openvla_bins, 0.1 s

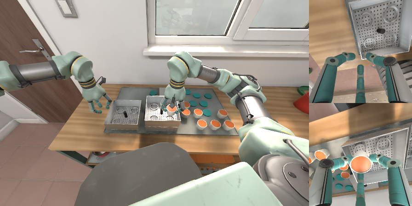R 91 27 536, -1 69 73, -70 -53 49, 47, tips 0 -30 146, 28 17 146, -28 16 146. L -278 25 549, 0 69 73, 96 -21 20, 30, tips 0 23 147, 20 -12 147, -20 -11 146. Base. Camera 1296, 0 -69 -73

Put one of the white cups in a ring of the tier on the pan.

128 136 136 128 128 128 58 128 128 128 128 128 128 128 128 128 128 128 128 128 128 128 55 128 128 128 128 128 128 128 128 128 128 128 128
